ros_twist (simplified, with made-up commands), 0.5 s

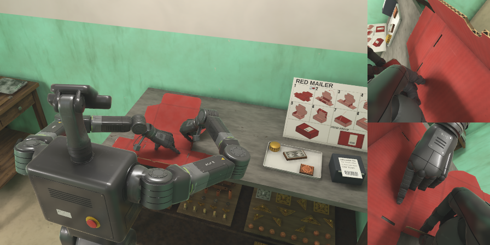R 586 -134 910, 30 -2 -95, 8 100 0, 0, tips 13 29 123, 19 40 121, 7 45 63, -10 42 56, -22 42 51. L 539 -33 852, 38 2 -92, -5 100 0, 71, tips 13 12 123, 13 -104 124, 6 -44 73, -10 -41 65, -21 -39 59. Base. Camera -595 -537 1944, 75 28 -60, 33 -95 -3

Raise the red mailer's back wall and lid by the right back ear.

right_twist: {linear: {x: -0.065, y: 0.015, z: -0.023}, angular: {x: -0.02, y: -0.18, z: -0.22}}
right_gripper: {position: 0.000}
right_thumb: {thumb_x: 0.002, thumb_y: 0.001, thumb_z: 0.000}
right_index: {index_x: 0.000, index_y: 0.000, index_z: 0.000}
right_middle: {middle_x: 0.000, middle_y: 0.000, middle_z: 0.000}
right_ring: {ring_x: 0.001, ring_y: 0.002, ring_z: -0.001}
right_little: {little_x: 0.000, little_y: 0.000, little_z: 0.000}
left_twist: {linear: {x: -0.001, y: -0.001, z: 0.000}, angular: {x: 0.00, y: 0.00, z: 0.00}}
left_gripper: {position: 0.055}
left_thumb: {thumb_x: 0.001, thumb_y: -0.005, thumb_z: 0.002}
left_index: {index_x: 0.000, index_y: 0.006, index_z: 0.001}
left_middle: {middle_x: 0.000, middle_y: 0.000, middle_z: -0.008}
left_ring: {ring_x: 0.000, ring_y: 0.000, ring_z: -0.005}
left_little: {little_x: 0.000, little_y: -0.002, little_z: -0.007}
cmd_vel: {linear: {x: 0.000, y: 0.000}, angular: {z: 0.000}}
